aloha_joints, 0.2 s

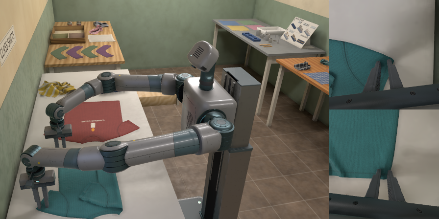R joints 87 26 -96 68 90 -82 -48, 740 -194 794, 0 0 -100, 100 1 0, 18. L joints 90 12 -108 43 103 -78 -59, 802 155 794, 0 0 -100, 100 1 0, 19. Torso joints 610. Base. Camera 560 1185 1805, -23 -84 -49, -97 24 4
[1.576, 0.203, -1.880, 0.759, 1.800, -1.360, -1.030, 0.14, 1.519, 0.446, -1.675, 1.190, 1.570, -1.437, -0.831, 0.14, 0.610, 0.000, 0.000, 0.000]

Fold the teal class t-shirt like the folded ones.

[1.575, 0.214, -1.883, 0.786, 1.794, -1.351, -1.014, 0.13, 1.514, 0.446, -1.675, 1.183, 1.569, -1.433, -0.837, 0.12, 0.609, 0.000, 0.000, 0.000]
